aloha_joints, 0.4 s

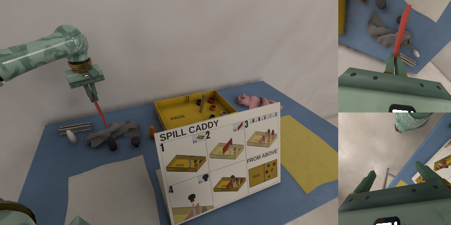R joints 94 78 -79 140 -123 119 -157, 305 -299 232, 0 0 -100, 0 100 0, 110. L joints 95 77 -85 89 128 -116 110, 440 512 214, -1 1 -100, -86 51 1, 5. Torso joints 372. Base. Head 26 41. Camera 129 37 566, 68 33 -66, 43 -90 0
[1.651, 1.339, -1.486, 1.546, 2.228, -2.026, 1.922, 0.05, 1.642, 1.357, -1.384, 2.444, -2.148, 2.070, -2.749, 1.00, 0.372, 0.000, 0.000, 0.000, 0.449, 0.720]

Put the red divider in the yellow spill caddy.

[1.653, 1.335, -1.486, 1.543, 2.230, -2.030, 1.925, 0.00, 1.640, 1.358, -1.385, 2.440, -2.148, 2.068, -2.753, 1.00, 0.372, 0.022, -0.019, -0.032, 0.448, 0.720]
